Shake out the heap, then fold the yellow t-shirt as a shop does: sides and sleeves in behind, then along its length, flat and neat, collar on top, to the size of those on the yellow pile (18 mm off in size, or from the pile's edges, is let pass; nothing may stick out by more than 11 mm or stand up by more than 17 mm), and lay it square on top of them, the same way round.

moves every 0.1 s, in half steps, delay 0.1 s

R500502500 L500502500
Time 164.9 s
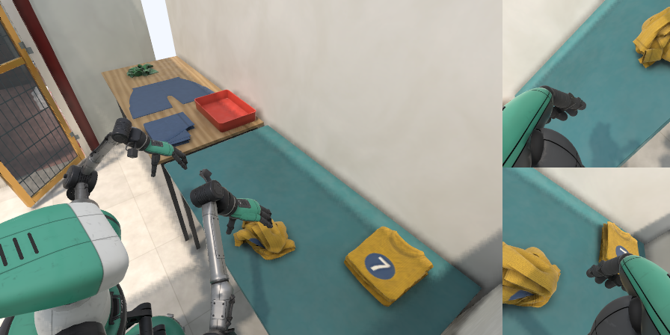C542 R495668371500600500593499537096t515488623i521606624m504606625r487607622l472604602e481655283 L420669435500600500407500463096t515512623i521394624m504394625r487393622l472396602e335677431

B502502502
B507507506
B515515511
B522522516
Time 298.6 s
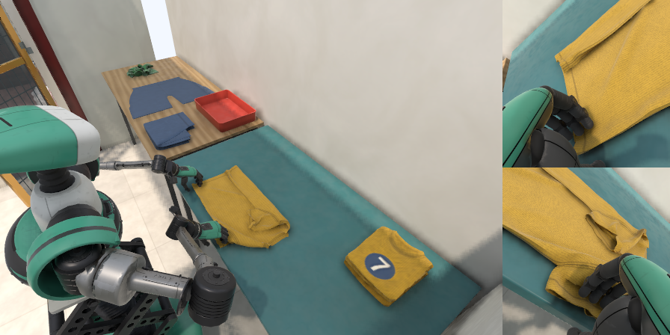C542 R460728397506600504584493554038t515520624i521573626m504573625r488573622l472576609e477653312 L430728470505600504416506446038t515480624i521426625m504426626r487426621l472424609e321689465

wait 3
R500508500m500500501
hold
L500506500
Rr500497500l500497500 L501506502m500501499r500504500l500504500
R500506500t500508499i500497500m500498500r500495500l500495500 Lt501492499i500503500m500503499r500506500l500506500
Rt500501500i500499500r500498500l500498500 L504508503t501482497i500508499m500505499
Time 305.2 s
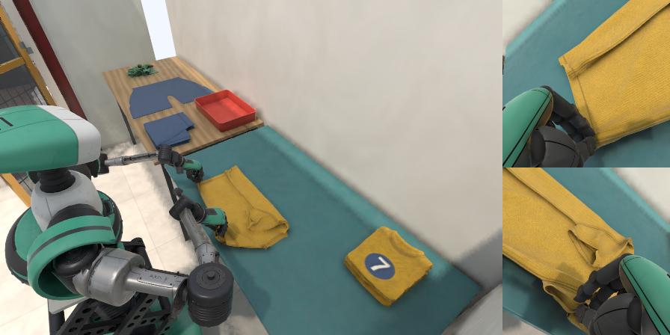C542 R465709399496600497585505553000t517547621i524555625m504554624r488550622l473552609e477643308 L433721473497600497416496446000t516453620i518440626m504447624r487449622l473446609e330690468

R529482519497500504500 L511496508496500506500
R531484518496500506500 L513496507496500504500
R532486520495500507500 L513498509495500507500
R533488522495500507500 L512498510496500509500
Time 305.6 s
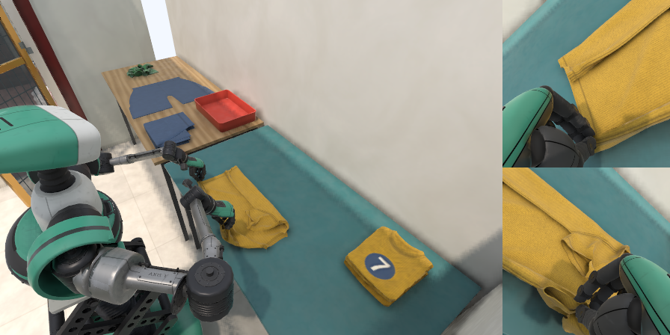C542 R471705402492600495584509553000t517547621i524555625m504554624r488550622l473552609e477641310 L436720474493600495416491446000t516453620i518440626m504447624r487449622l473446609e334690469

R533490522496500509500 L513500509495500507500
R535492521496500509500 L513500509495500507500
R535496521496500509500 L513500509494500510500
R536498522494500510500 L513500509494500510500
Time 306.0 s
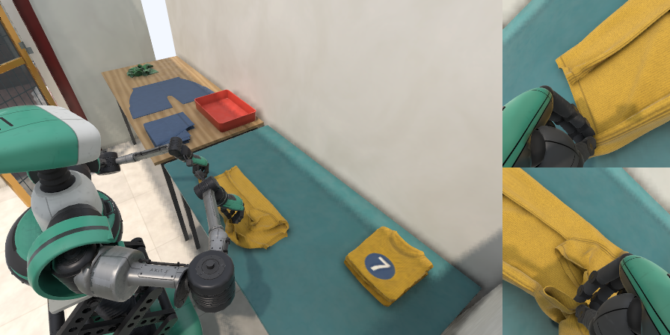C542 R478703407486599491583517553000t517547621i524555625m504554624r488550622l473552609e478640313 L438719476486599491417484447000t516453620i518440626m504447624r487449622l473446609e340690470

R536500522494500510500 L513502509494500510500
R536504522494500510500 L513502509494500510500
R535506521494500510500m501493497e502494530 L514502511494500510500
R535506521492500511500 L515504508492500511500
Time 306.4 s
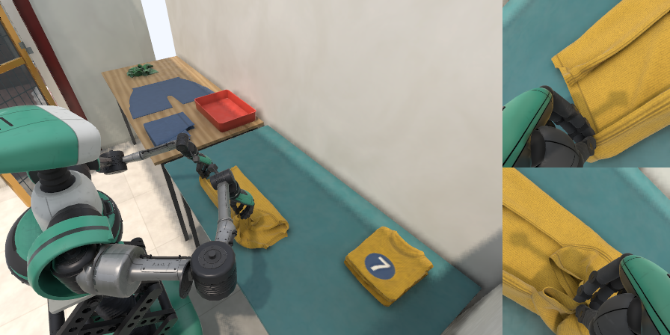C542 R486703412477596486581527552000t517547621i524555625m504554624r488550622l473552609e479639321 L442719478478596486419473448000t516453620i518440626m504447624r487449622l473446609e349690471

R536508522492500511500 L513506509492498511500
R533512522492500511500 L513504509492500511500
R532514520494500510500 L513504509492500511500
R532514520494500510500 L513506509495500512500
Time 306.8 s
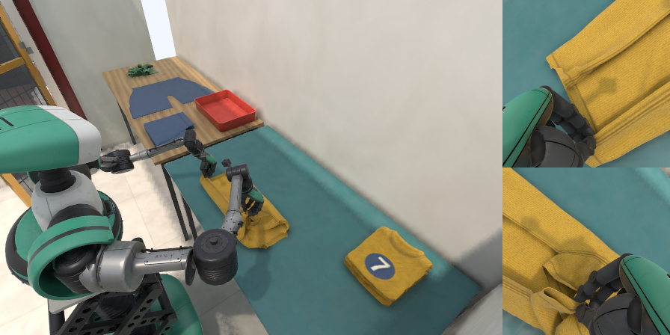C542 R494705417469593480578537550000t517547621i524555625m504554624r488550622l473552609e478640329 L444719479470593479422463450000t516452620i518440626m504447624r487449622l473446609e357688471

R532516520494500510500 L513508509495500512500
R532522520492500511500 L513508507492500511500
R532526520492500511500 L511510508492500511500
R529528517494502510500 L511510508494500510500
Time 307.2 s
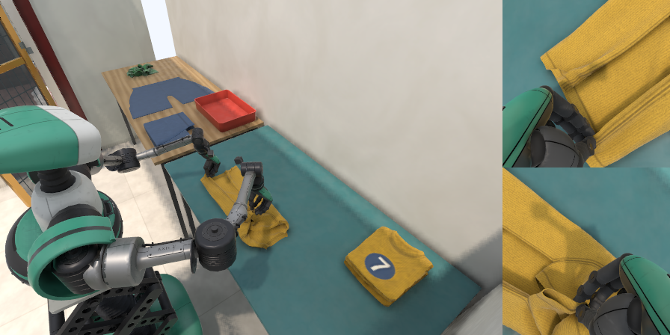C542 R500708420462589475575545548000t517547621i524555625m504554624r488550622l473552609e477643337 L446720481462589475425455452000t516452620i518440626m504447624r487449622l473446609e363687470

R523530515496500509500 L510510506496500509500
R519532511495500507500 L509510504495500507500
R516536510496500506500 L506512504496500506500
R515536508497500504500 L504512503496500506500
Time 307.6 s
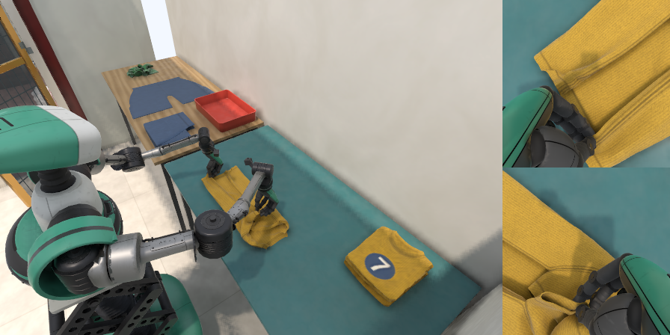C542 R504714423456585472572552545000t517547621i524555625m504554624r488550622l473552609e475647347 L448722482457585472428448454000t516452620i518440626m504446624r487449622l473446609e369685470

R510534506497500504500 L504512503
R507530505 L504510503499500503500
R504526503499500503500 L501510502499500503500
R503518501498500501500 L500508500
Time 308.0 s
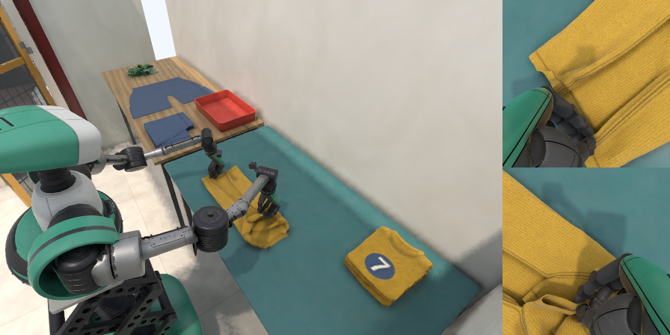C542 R506721425453583470570555545000t517547621i524555625m504554624r488550622l473552609e471651354 L449724483454584470430445455000t516452620i518440626m504446624r487449622l473446609e371684469

hold
R500504500
hold
L500502500498500501500
hold
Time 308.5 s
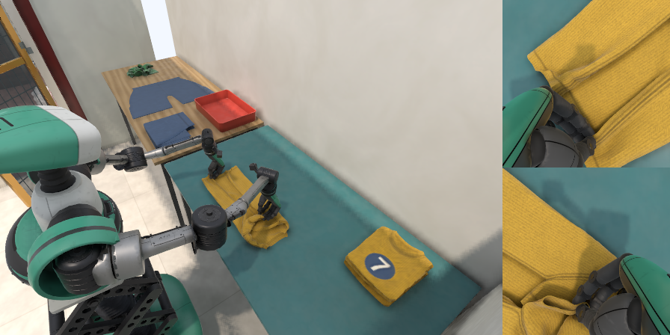C542 R507722425453583470570556544000t517547621i524555625m504554624r488550622l473552609e470652356 L449724482453583470430445455000t516452620i518440626m504446624r487449622l473446609e372684469

hold
Rt503525486 L500500500
R503500501501500502500t501514493i496490496m500499499r499506500l499506501 Lt502488494i502514494m500501498r500494501l499495501
R504498503t499491501i498505500m500511501r500514501l498515501 L503500501t500510502i503499499m500489501r500489500l499489501
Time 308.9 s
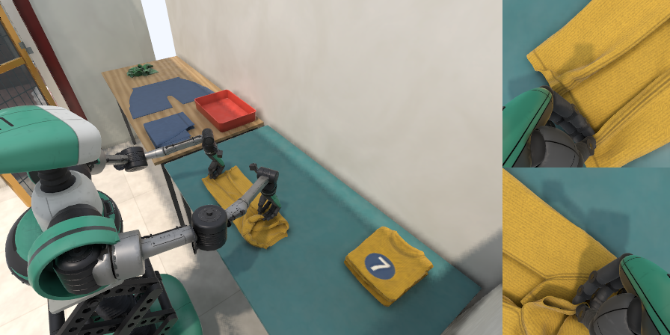C542 R507722425453583470570556544000t517547621i524555625m504554624r488550622l473552609e470652356 L449724483453583470430444456000t516452620i518440626m504446624r487449622l473446609e372684469

R504500503t499475503i498516500m500516501r500517500l499518500 L504500503t499525504i503488500m500484501r500479500l499482500
R504500503t500471504i499518501m500517501r501517500l500512499 L504500503t498529505i501486500m500485501l500488500
R504500503t500479502i499514500r500511499l501508499 L504498503m500489500r500490500l501492499
R504500503t500492500i499505500m500504500l501506499 L504498503t499508500i500496500r500496500l501494499
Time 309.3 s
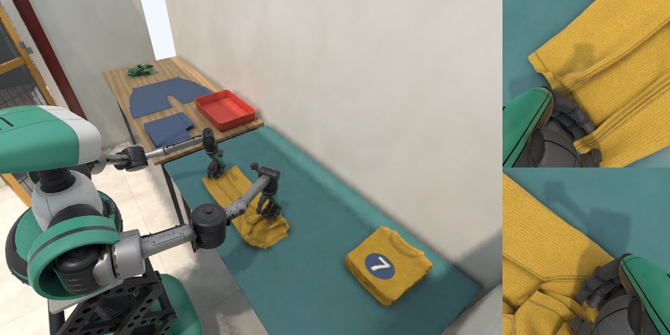C542 R508722425452583470570556545027t515527624i522569625m504569625r487568622l472570610e469652358 L450724483453583470430444456026t516472624i521431625m504432625r487430622l472430610e373684469

R504500503t500499500 L504500503i500499500
Ri500499500 L504502503m500499500l500497500
R505502502501500497500l500501500 L504502503502500499500
R508502503504500491500 L506502504507500492500
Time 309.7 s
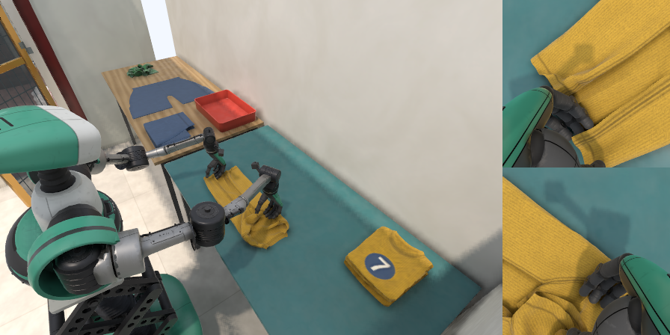C542 R508721426452583470570556545039t515520624i521574625m504573625r487574621l473575609e468652359 L451723484453583470430444456038t515480624i521427625m504427625r487426622l473425609e374683469

R510502502510500484500 L510504506511500486500
R513502500513500482500 L513504509511500481500
R516500501513500482500 L519502511513500480500
R517498503513500480500 L521502514513500480500
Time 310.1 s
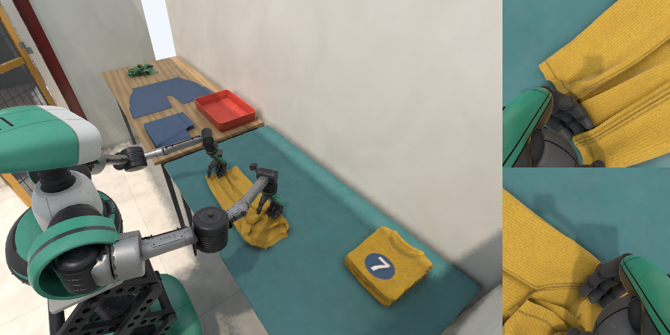C542 R511722426461589475575546548038t515520624i521573625m504573625r487574621l472576609e472651353 L453724485461589475425453452038t515480624i521427625m504427625r487426622l473424609e371684469

R514492502513500480500 L518496513513500480500
R507476496512500483500 L514480511513500482500
R502460490512500483500 L510460506513500482500
R495448480513500480500 L503448501513500480500
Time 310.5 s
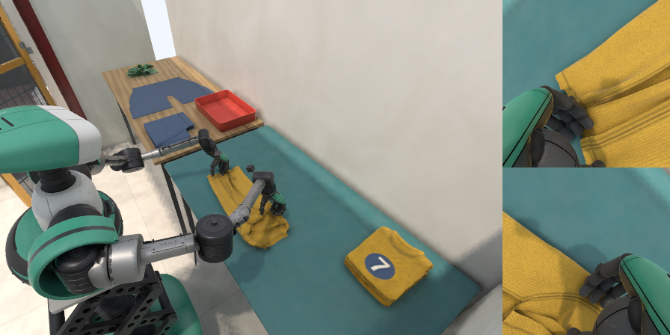C542 R514719427474595484580531551038t515520624i521573625m504573625r487574621l472576609e475649344 L458722488474595484420469449039t515480624i521427625m504426625r487426622l473424609e368686469

R487444469513500480500 L494444496513500480500
R480446461513500482500 L488446490511500481500
R478454455512500483500 L483454488511500481500
R479466457512500483500 L480466487513500482500e455500509
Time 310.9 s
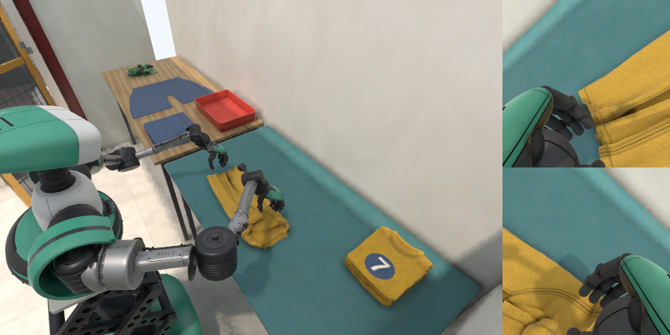C542 R512707421488599493584513553038t515520624i521573625m504573625r487574621l472576609e479642329 L458711488488599492417486447039t515480624i521427625m504426625r487426622l473424609e361686471

R481478462510500484500 L483476488512500483500
R489488479506500490500 L489488492506500490500
R496498493
R500504500
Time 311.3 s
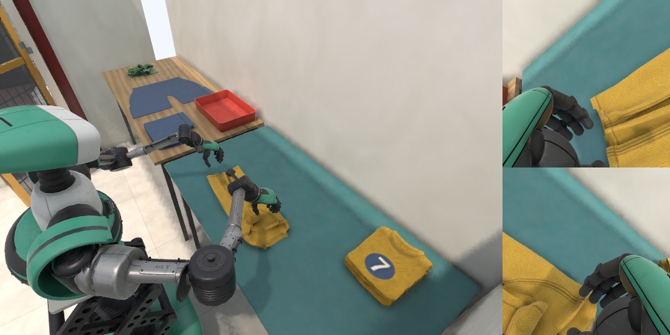C542 R509701414500600501585500553038t515520624i521573625m504573625r487574621l472576609e478639316 L454705486500600500416500446039t515480624i521427625m504426625r487426622l473424609e353687473

hold
hold
hold
hold
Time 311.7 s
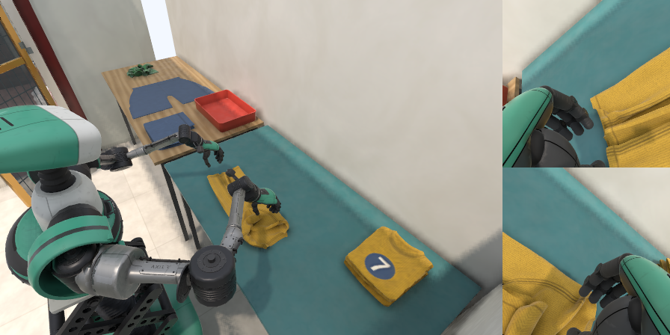C542 R509702414500600500584500553038t515520624i521573625m504573625r487574621l472576609e478639316 L455705486500600500416500446039t515480624i521427625m504426625r487426622l473424609e353687473

R497502499 L499502498
hold
hold
hold
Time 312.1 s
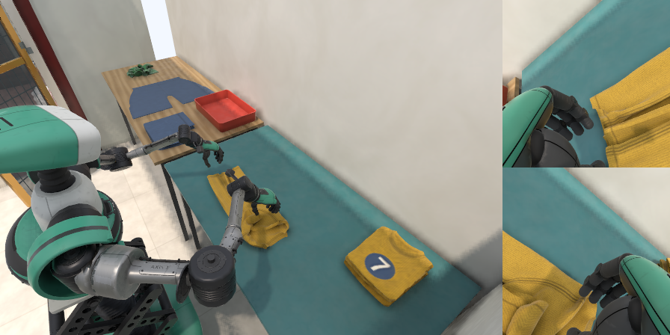C542 R509702413500600500584500554038t515520624i521573625m504573625r487574621l472576609e478639316 L454705486500600500416500446039t515480624i521427625m504426625r487426622l473424609e353687473

B502500502
B508501506
B515501513
B523502519
L504506504 B529502524
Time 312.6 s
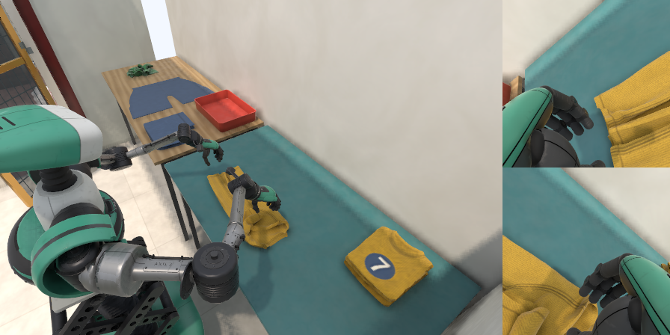C542 R510701418500600501583500555038t515520624i521573625m504573625r487574621l472576609e482639320 L454704489500600500417500444039t515480624i521427625m504426625r487426622l473424609e353687474

B533503527
B534503529
B533504528
B530503526
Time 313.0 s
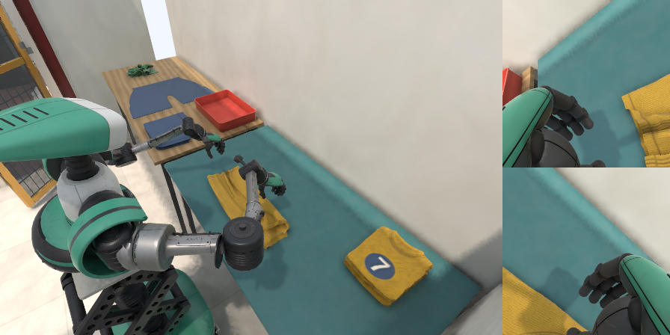C542 R517702438499600500579500562038t515520624i521573625m504573625r487574621l472576609e495639338 L455705505500600500422500438039t515480624i521427625m504426625r487426622l473424609e355687481

B526502522
B520502517
B512501511
hold
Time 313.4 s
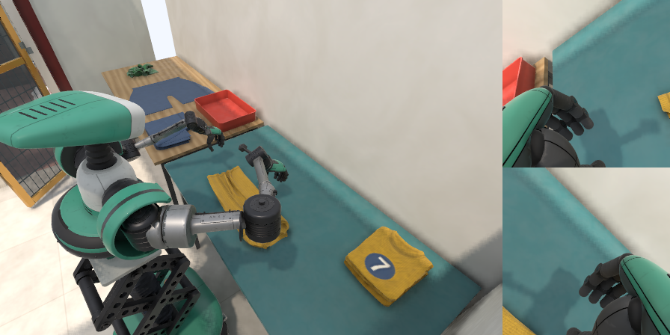C542 R520702456499600500574500567038t515520624i521573625m504573625r487574621l472576609e506639354 L455705518500600500426500433039t515480624i521427625m504426625r487426622l473424609e356687488

hold
hold
hold
hold
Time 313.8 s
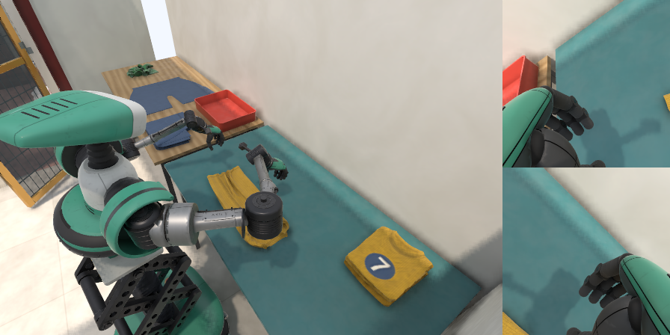C542 R520701457500600500574500567038t515520624i521573625m504573625r487574621l472576609e507639355 L454704519500600500427500432039t515480624i521427625m504426625r487426622l473424609e356687488

hold
hold
hold
hold
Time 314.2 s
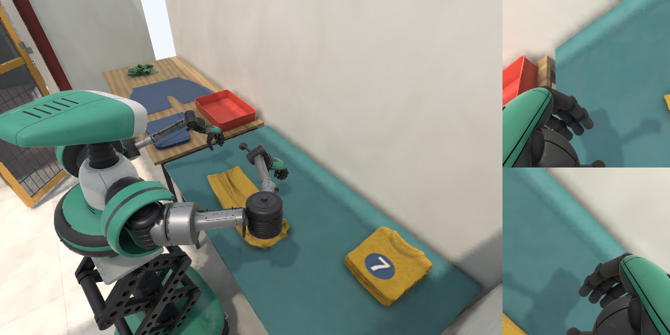C542 R520702457499600500574500567038t515520624i521573625m504573625r487574621l472576609e507639355 L454705519500600500427500432039t515480624i521427625m504426625r487426622l473424609e356687488

R496504502501500502500
R490506503503498505500
R482508504505498511500
R472508507509496518500
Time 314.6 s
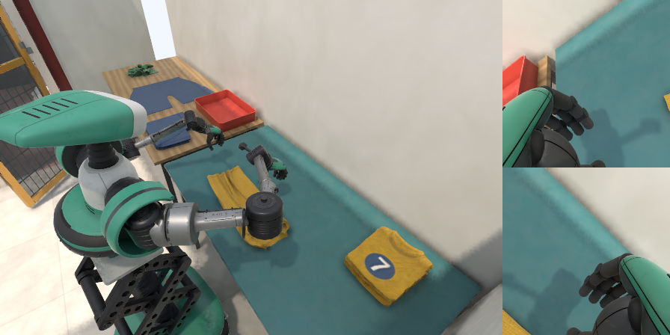C542 R519702457497600502573501568038t515520624i521573625m504573625r487574621l472576609e507640355 L454705519500600500427500432039t515480624i521427625m504426625r487426622l473424609e356687488

R461508511512494525500
R453506512515494530500e501504488
R446502513518496536500e500504487
R441494516521498538500e500508482
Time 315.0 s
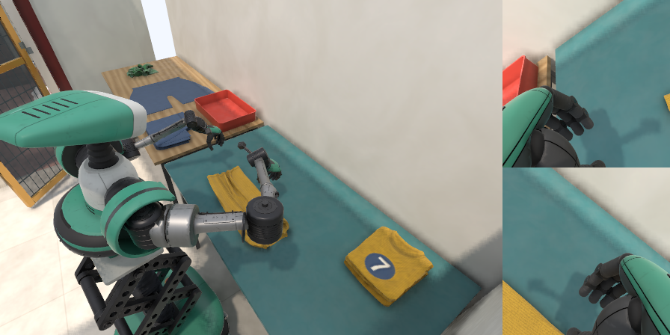C542 R510703460480598509570507571038t515520624i521573625m504573625r487574621l472576609e507641353 L454705519500600500427500432039t515480624i521427625m504426625r487426622l473424609e356687488

R436486519527498545500e500512478
R437474522531500549500e500516478
R443460524535504552500e499514476
R453446523538510555500e497514472
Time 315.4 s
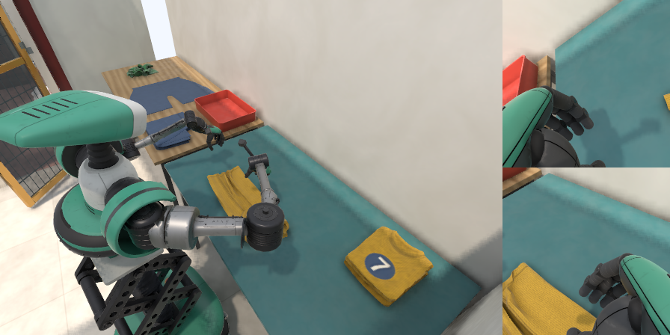C542 R496699465451583526565515574038t515520624i521573625m504573625r487574621l472576609e507644349 L454705519500600500427500432039t515480624i521427625m504426625r487426622l473424609e356687488

R466434521542514557500e496518470
R485422519544522561500e496516466
R505416515545528563500e496516469
R531414509545536563500e494516465
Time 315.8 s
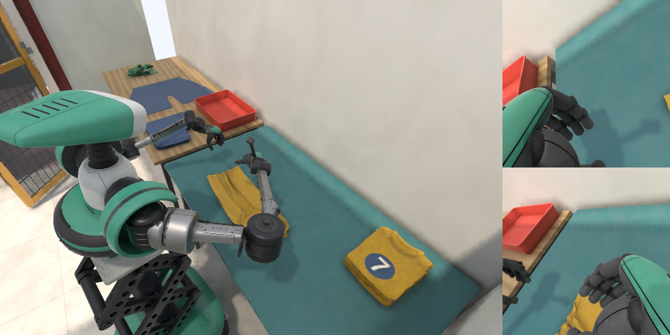C542 R488683471428544553566520573038t515520624i521573625m504573625r487574621l472576609e506647343 L454705519500600500427500432039t515480624i521427625m504426625r487426622l473424609e356687488

R556416501541544564500e493516468
R577426493537550566500e493516468
R592440483533552571500e493514472
R602460476527554576500e493514477
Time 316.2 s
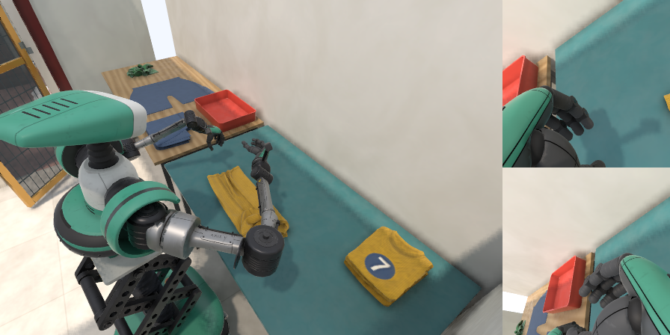C542 R499663472441490580574533559038t515520624i521573625m504573625r487574621l472576609e505650336 L454705519500600500427500432039t515480624i521427625m504426625r487426622l473424609e356687488

R600480472522554581500e494514483
R592504470520552584500e496514491
R582522468518548589500e496514496
R565540470516544595500e497514499
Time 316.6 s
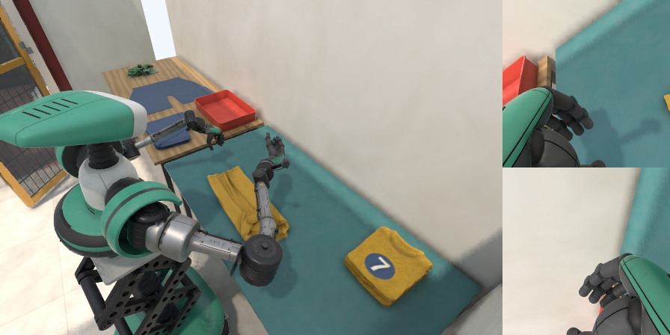C542 R525657465501452588559571538038t515520624i521573625m504573625r487574621l472576609e503655332 L454705519500600500427500432039t515480624i521427625m504426625r487426622l473424609e356687488

R547556470513540598500e497516504
R530570471512538601500e497518504
R516576470510538600500e497516504
R500584464506538598500e496514502
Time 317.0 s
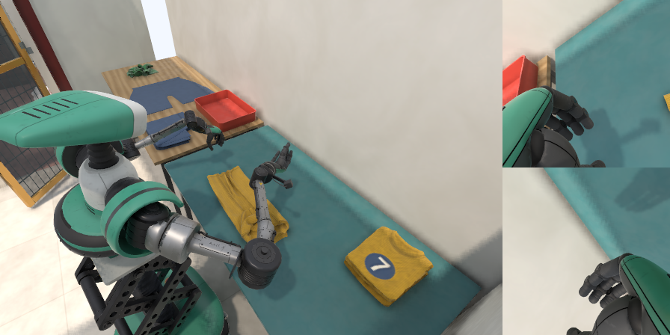C542 R536668459553462576514592536038t515520624i521573625m504573625r487574621l472576609e503657332 L454705519500600500427500432039t515480624i521427625m504426625r487426622l473424609e356687488

R488584459505540596500e495514498
R480580456503542592500e496512496
R471576452500542589500e495510494
R465566448498540586500e494508487
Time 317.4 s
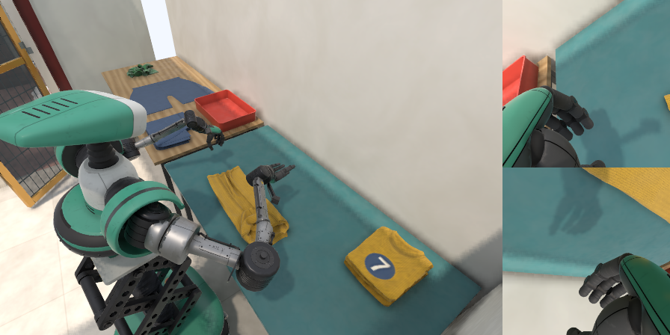C542 R536687450583510554461581544038t515520624i521573625m504573625r487574621l472576609e502661332 L454705519500600500427500432039t515480624i521427625m504426625r487426622l473424609e356687488

R461554448496540582500e495506485
R456544448495540579500e495506485
R454530452495538574500e494504483
R455518455494536568500e494502483
